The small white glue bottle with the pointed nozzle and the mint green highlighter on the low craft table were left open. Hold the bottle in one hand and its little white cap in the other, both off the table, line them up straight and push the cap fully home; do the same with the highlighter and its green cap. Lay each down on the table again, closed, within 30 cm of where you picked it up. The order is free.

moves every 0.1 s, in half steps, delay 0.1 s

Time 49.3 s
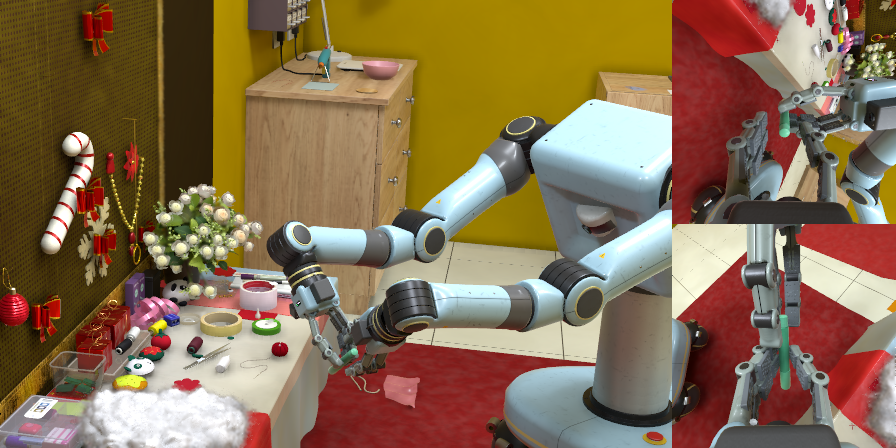C517 R513687658544574449417512446013e550656737 L517683654467567567473426561044e607651652

R499504504 L501498498
R497510510 L504494495
R490518520 L505490491
R481526534502502501500 L508488488
R470528549508506502500 L508488488
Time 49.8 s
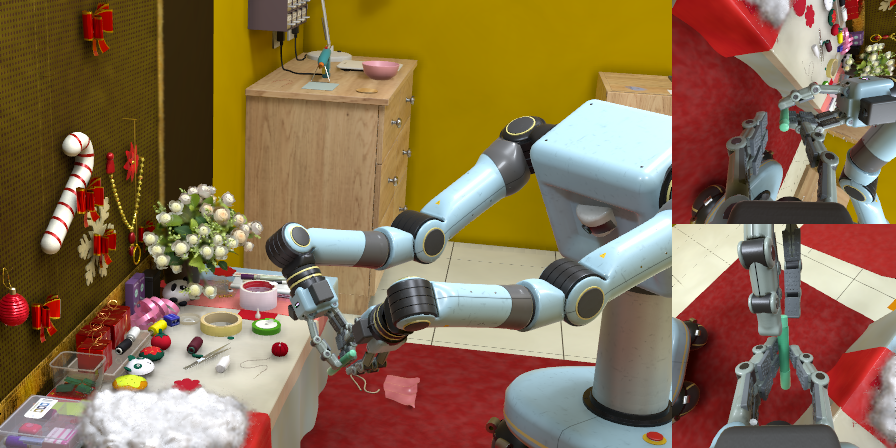C517 R512689660544574449417512446013e549657738 L518682653467567567473426561044e607651652

R459522567515512505500 L505490489
R446514580520516508500 L502494494499502502500
R437508590526520510500 L501498498501502504500
R436506593528522511500 L501502502502502507500
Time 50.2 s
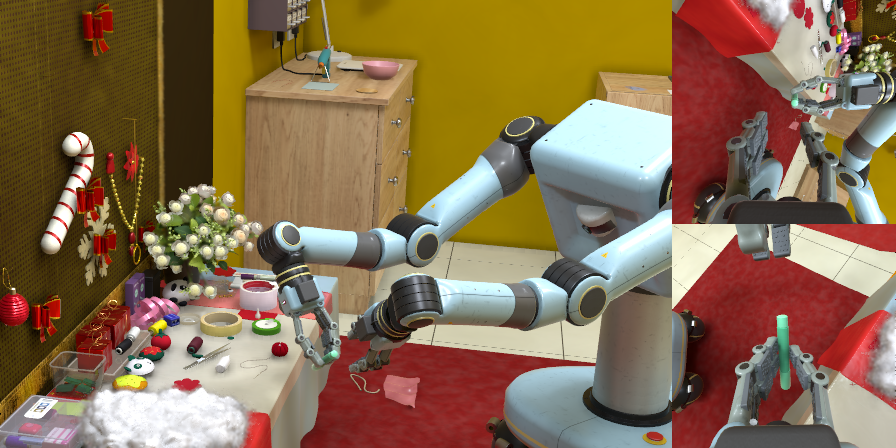C517 R505693671539578452413514452013e547661745 L519679651467567567473426561044e607650650

R435504595530524511500 L499502504502504513500
R435506597530526511500 L499500504505506518500
R437506598528526511500 L499502504506506521500
R439510598528526511500 L497502503505506518500
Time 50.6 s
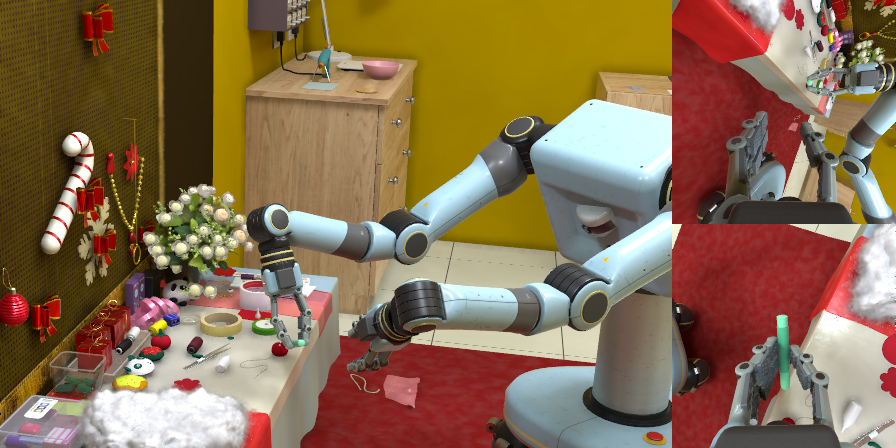C517 R491694690526589463406515470013e543662752 L518679651464563569480423561044e608653650

R440512599528526511500 L499502504504504516500
R440510599528528511500 L499500502503502511500
R440512601528528511500
R442514599526528512500
